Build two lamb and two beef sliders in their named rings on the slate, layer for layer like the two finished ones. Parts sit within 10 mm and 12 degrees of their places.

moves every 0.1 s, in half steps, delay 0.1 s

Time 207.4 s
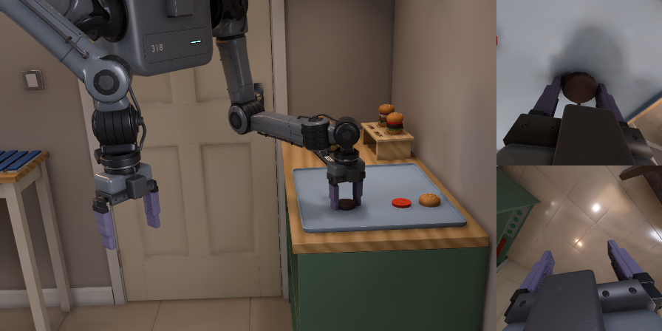C518 R441602467500600500436500423094e391477468 L562644583500600500406500466058e495589638

L500500500500500500497
hold
L500498500500500500497
hold
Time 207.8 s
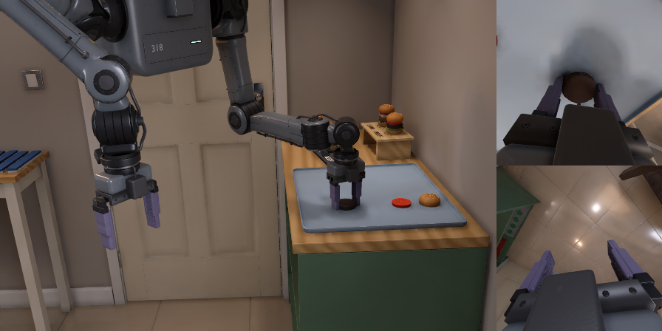C518 R441602467500600500436500423094e391477468 L562644583500600500406500466054e494589638

L500500500
hold
L500498500500500500497
L500490500500500500496
L500482500500500500508
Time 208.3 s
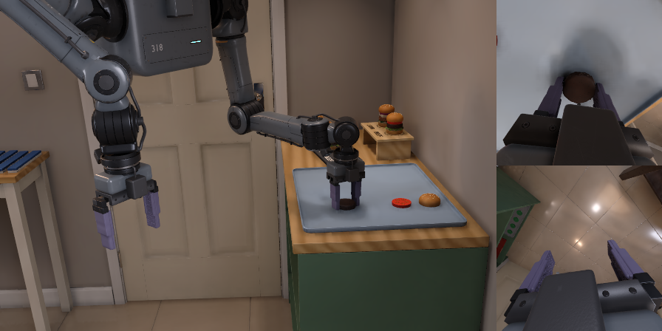C518 R441602467500600500436500423094e391477468 L562644583500600500406500466052e494589638

L502476501
L500474500500500500508
L500482500
hold
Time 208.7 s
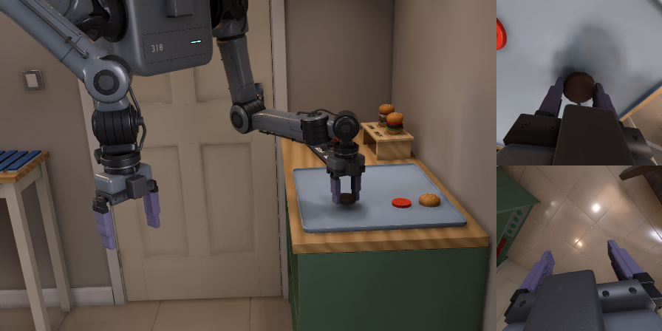C518 R441602467500600500436500423094e391477468 L562639583500600500406500466051e496588641

hold
hold
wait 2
L503498520
L508498543e498500524
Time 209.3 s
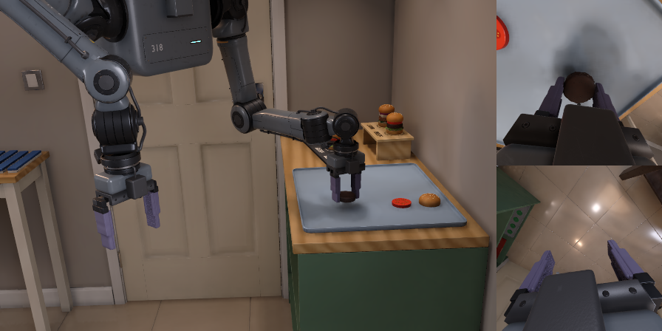C518 R441602467500600500436500423094e391477468 L562639583500600500406500466051e497588641

L513496573500498500500e491500534
L518494594502496501500e478500540
L518494605502494501500e472500539
L518494605e473500533
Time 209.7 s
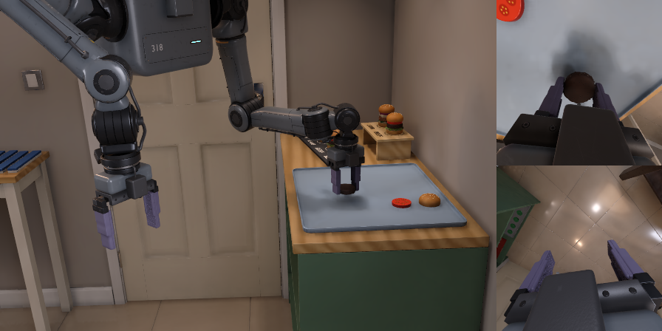C518 R441602467500600500436500423094e391477468 L564638598500600500406500465051e494588648

L518492605501496498500e476500528
L518492605501494498500
L520494606502494501500
L520494606502494501500
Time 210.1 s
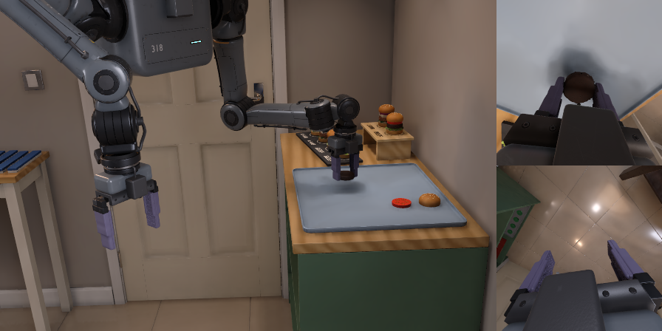C518 R440602468500600500436500423094e391477468 L569636625500600500408500461051e487589654

L518492605500494500500
L518492605500494500500
L520494606503494499500
L520494606503496499500
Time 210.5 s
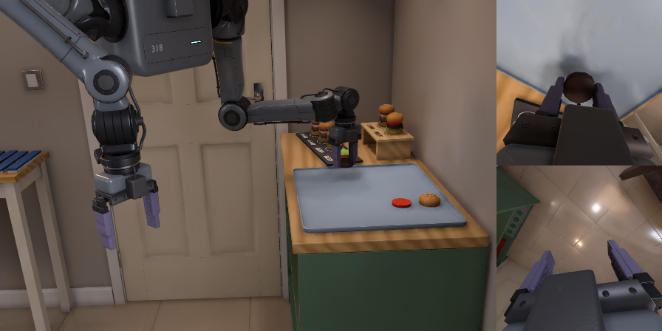C518 R440602467500600500436500423094e391477468 L573634648500600499410500456051e487589653

L518492605500496500500
L518492605500494500500e530496512
L520496602503494499500
L519498595503494499500
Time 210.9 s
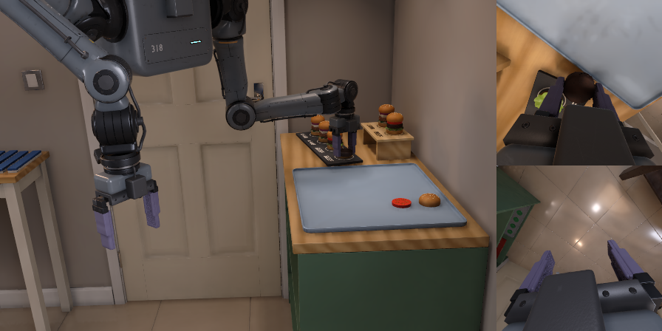C518 R441602467500600500436500423094e391477468 L576633669500600499412499453051e491588654

L513504577502494501500
L510510558500496500500
L506516535
L502520513
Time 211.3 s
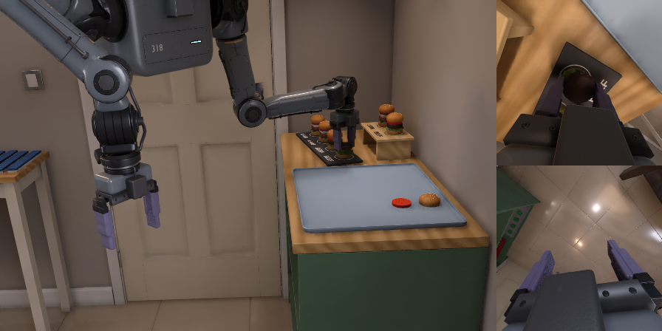C518 R441602468500600500436500423094e391477468 L579634687500600500413500450051e498587656

L499514502
hold
hold
hold
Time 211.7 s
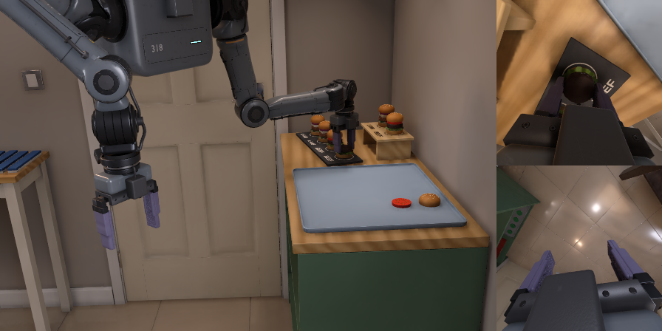C518 R441602467500600500436500423094e391477468 L579637689500600500413500450051e499587654

hold
L500500500500500500516
hold
hold
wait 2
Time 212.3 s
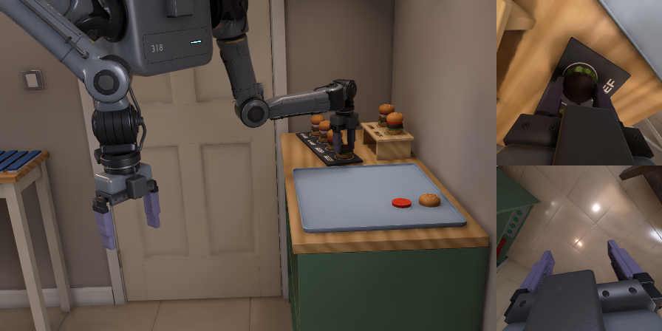C518 R441602467500600500436500423094e391477468 L579637689500600500413500450057e499587654

hold
L501490498
L501470498
L503458486
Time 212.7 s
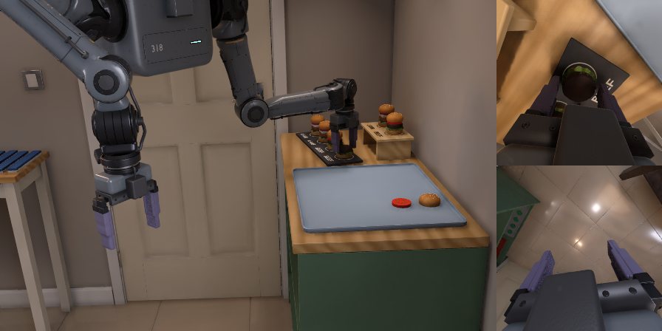C518 R441602467500600500436500423094e391477468 L580635688500600500413500450067e499587655

L507458465
L512470436
L517486409
L520500395
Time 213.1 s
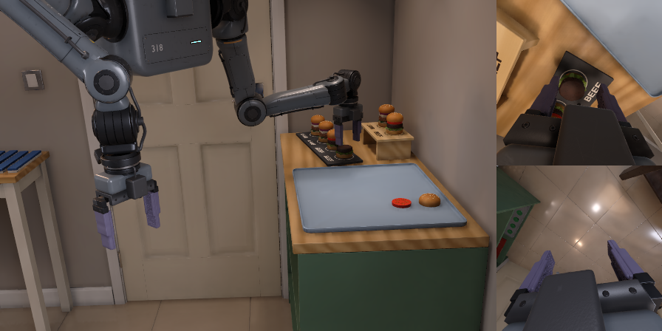C518 R441602468500600500436500423094e391477468 L582627678500600500413500450067e498587658

L521508391e514500491
L522510392e520498488
L521510393500500500500
L520510392
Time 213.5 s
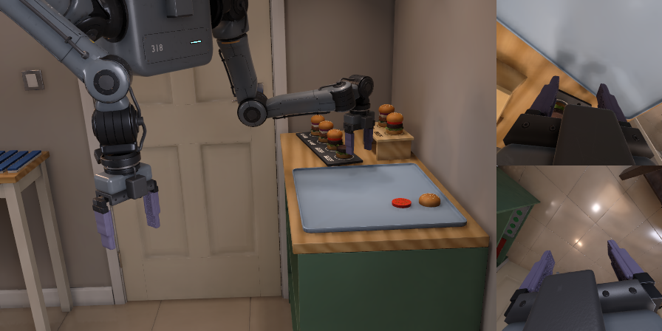C518 R441602468500600500436500423094e391477468 L587629651500600501414500450067e501587655

L521510391
L522510392
L521510393
L520510392
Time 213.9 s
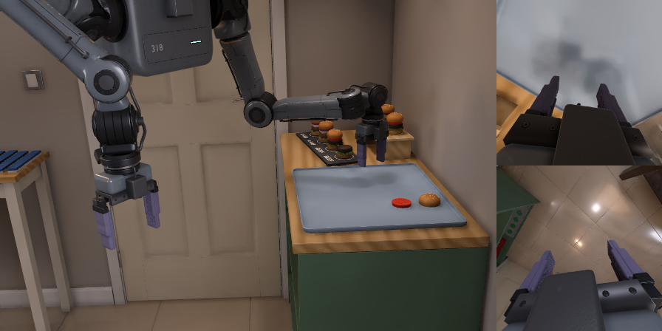C518 R441602468500600500436500423094e391477468 L591631630500600501414500450067e506586649

L520510392
L521510393
L520510392
L521510393
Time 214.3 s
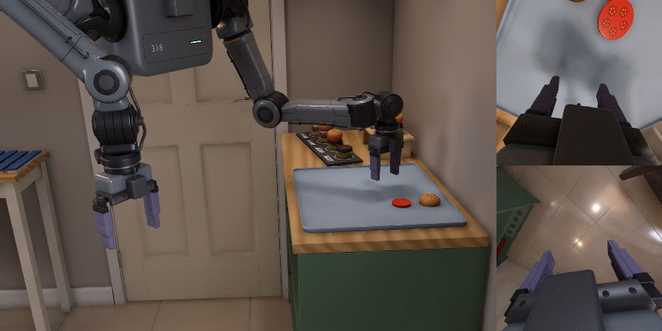C518 R441602467500600500436500423094e391477468 L597634603500600501413500450067e516583634

L519510397
L515508413
L511506438
L507502465
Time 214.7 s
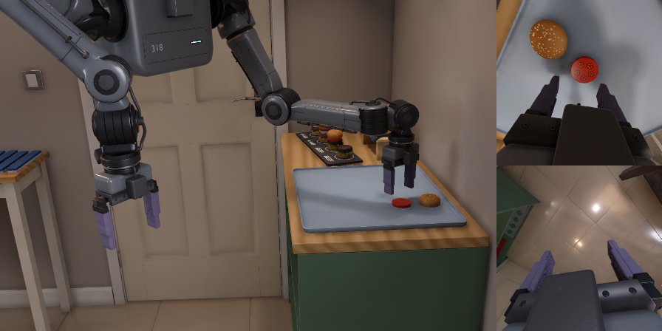C518 R441602467500600500436500423094e391477468 L600636585500600501413500450067e521579623

L503500486
hold
hold
hold
hold
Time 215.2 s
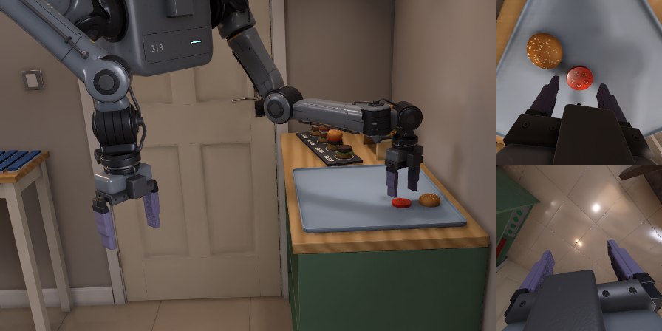C518 R441602468500600500436500423094e391477468 L601636582500600501413500450067e523577620

L499528502500502500497
L498552504497502501500
L497542501
L500520500
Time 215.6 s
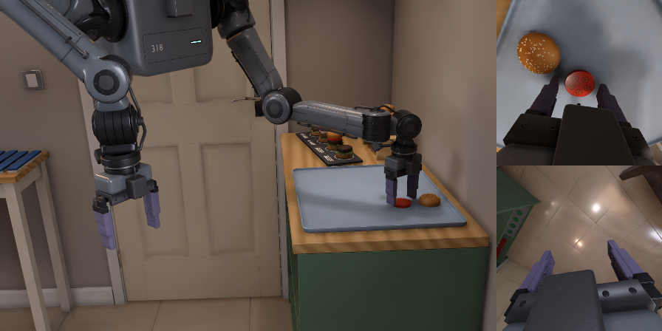C518 R441602467500600500436500423094e391477468 L600643582499600499413499451066e522577618

L502508501501500498497
hold
L500500500500500500497
hold
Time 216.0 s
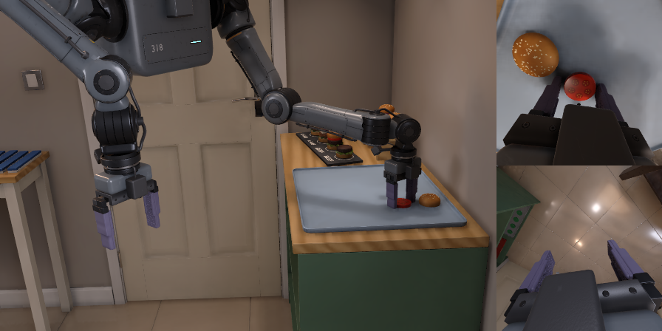C518 R441602467500600500436500423094e391477468 L601645582500600500413500451058e521577617

L500498500500500500497
L500500500
L500500500500500500497
hold
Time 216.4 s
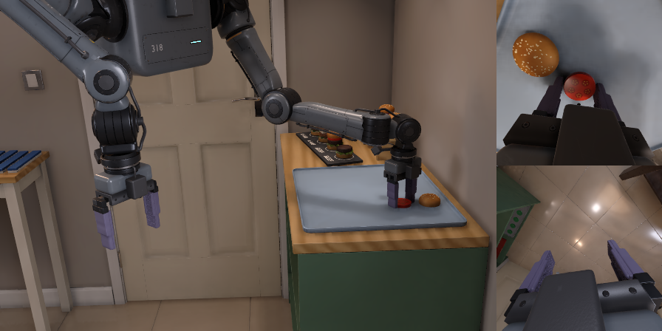C518 R441602467500600500436500423094e391477468 L601644582500600500413500451052e521577617

L500500500500500500497
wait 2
L500500500500500500497
hold
L500498500
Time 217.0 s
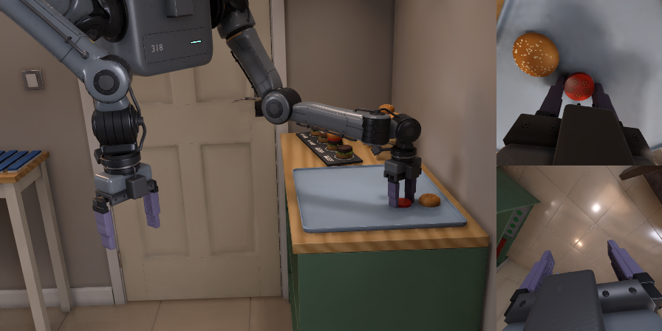C518 R441602467500600500436500423094e391477468 L601644582500600500413500451049e521577617

L500484500
L500470500
L500464500
L500464500
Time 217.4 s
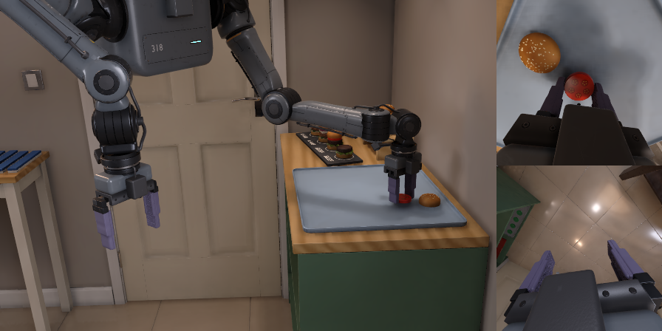C518 R441602467500600500436500423094e391477468 L601640582500600500413500451048e521577618

L500476500
hold
hold
hold
hold
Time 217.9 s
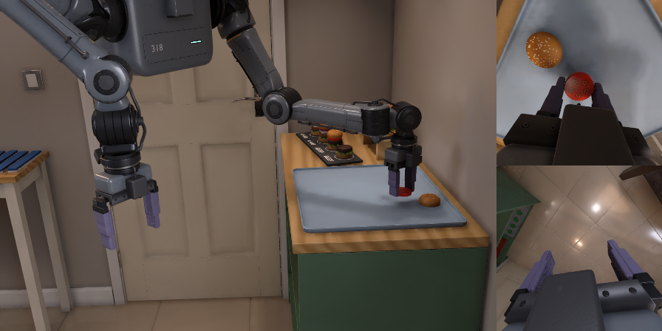C518 R441602467500600500436500423094e391477468 L601636582500600500413500451048e522577620

L498498520
L492496544
L486496577500498500500
L482494597500496500500
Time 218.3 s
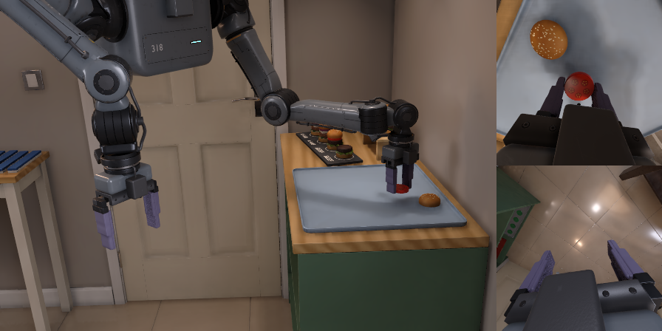C518 R441602467500600500436500423094e391477468 L599635591500600499413500450048e519581627

L480492605500494500500e474520565
L479492607502494501500
L481492606502494501500
L480492608500494500500
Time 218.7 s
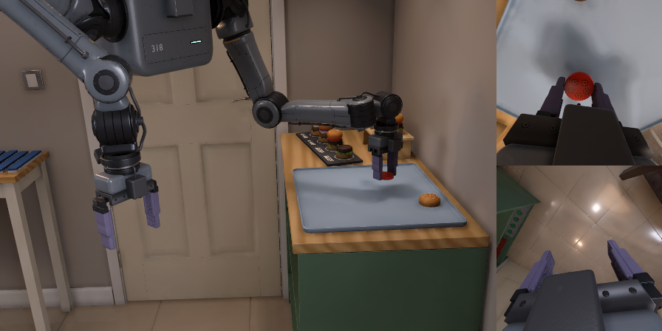C518 R441602467500600500436500423094e391477468 L594633615500600500416500446048e512585641

L479492607500494500500
L479494607
L480494608502496501500
L480492608502494501500
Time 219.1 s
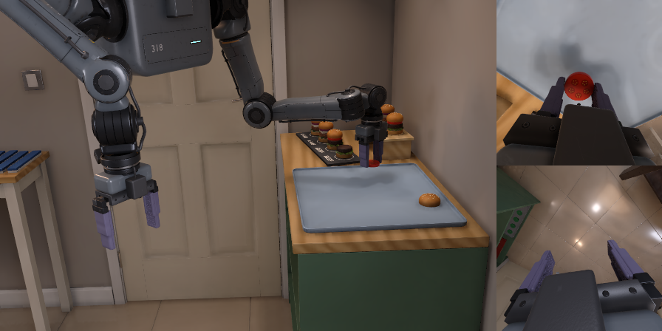C518 R441602467500600500436500423094e391477468 L590632636500600500417500444048e506586648

L479492607500494500500
L480492605500494500500
L480492605502494501500
L481492606502494501500e491496529
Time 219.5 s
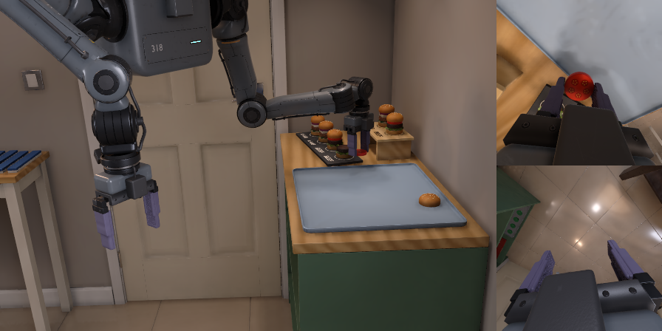C518 R441602467500600500436500423094e391477468 L585630663500600500420500440048e499587655

L481494603502494501500
L482496597500494500500
L485504578500496500500
L489512558502496501500
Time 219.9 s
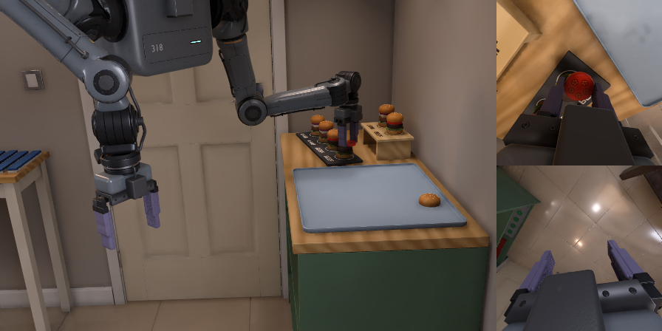C518 R441602468500600500436500423094e391477468 L581629684500600499423500436048e498586659

L494518533
L497520514
L499514502
hold
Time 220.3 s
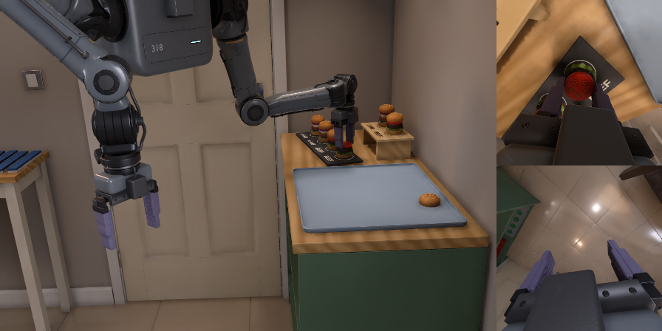C518 R441602467500600500436500423094e391477468 L580633689499600500424500435048e499586658

hold
hold
hold
L500500500500500500521
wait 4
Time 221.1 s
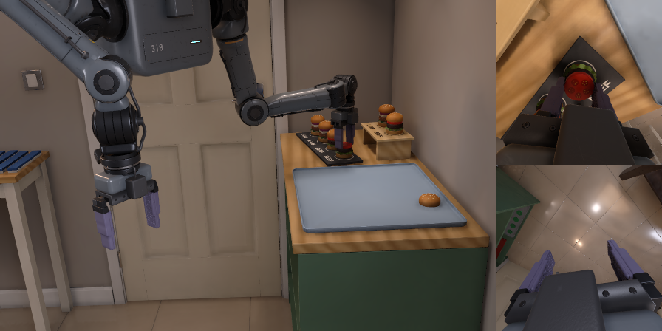C518 R441602467500600500436500423094e391477468 L580633689499600500424500436052e499586658

hold
L500498500
L502486496
L505476491
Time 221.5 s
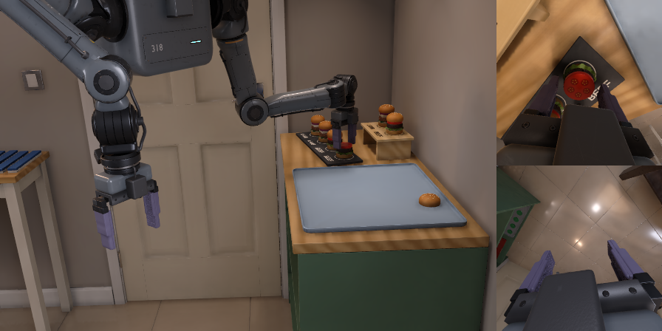C518 R441602467500600500436500423094e391477468 L580632688499600500424500435069e499586658

L514476466
L522484439500502500500
L530494419
L535502410498504499500
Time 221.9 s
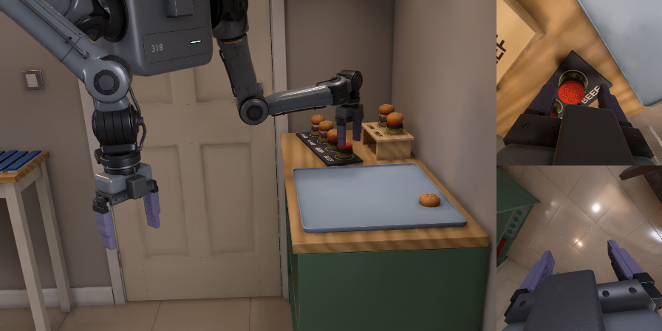C518 R441602467500600500436500423094e391477468 L583628679500600501423500436069e499586659

L535506405
L536508404500504500500e531496480
L535508405e535496478
L535508405498502499500e533496468
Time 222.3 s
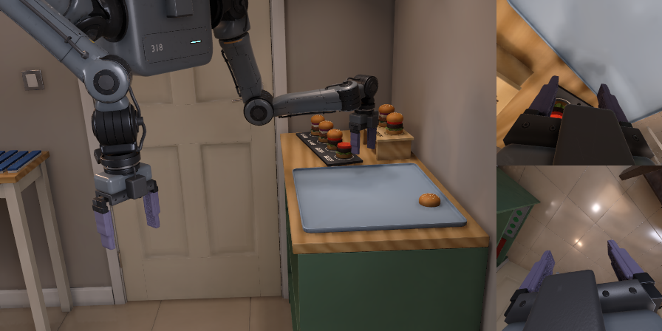C518 R441602467500600500436500423094e391477468 L592629658500600501421500438069e505586655

L535508405498504499500
L535508405
L536506404500504500500
L536506404
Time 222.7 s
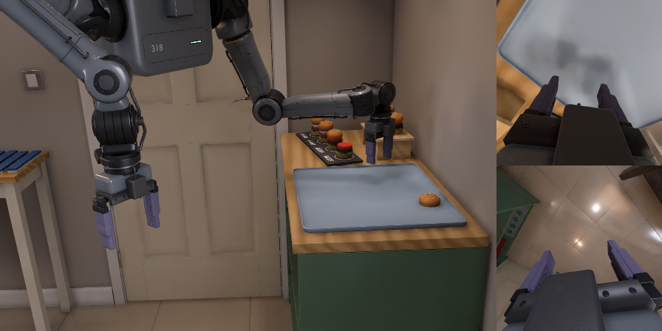C518 R441602468500600500436500423094e391477468 L600631637500600500420500440069e513584648

L535508405498502499500
L535508405498504499500
L534508404
L535506405499504497500
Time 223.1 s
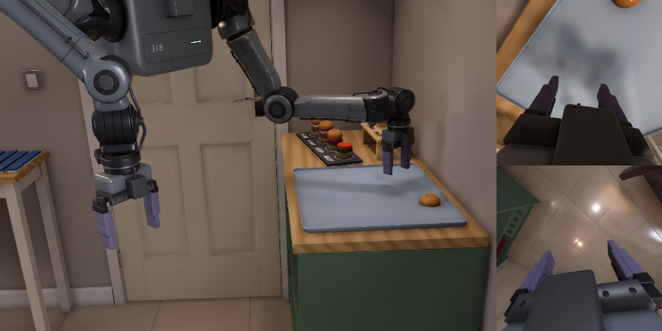C518 R441602467500600500436500423094e391477468 L608633615500600500418500442069e522580636

L535508405
L534508407500502500500
L535506410500504500500
L532506415e542442434
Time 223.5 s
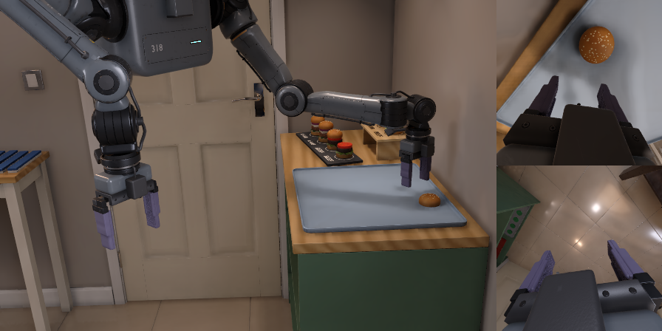C518 R441602467500600500436500423094e391477468 L616635594500600500417500444069e531572621

L523504437
L514502457
L507502483
hold
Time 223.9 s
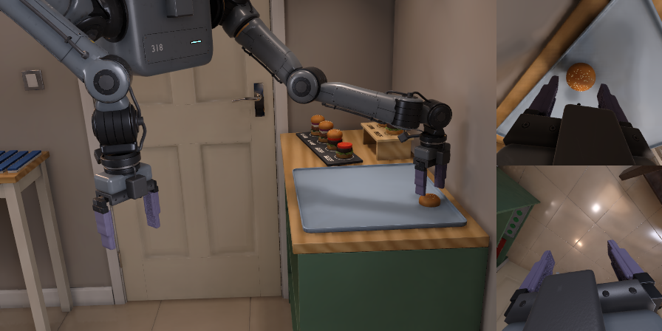C518 R441602467500600500436500423094e391477468 L620636582500600500417500445069e539562611

hold
hold
hold
L500530500500502500497
L499554497500502500496
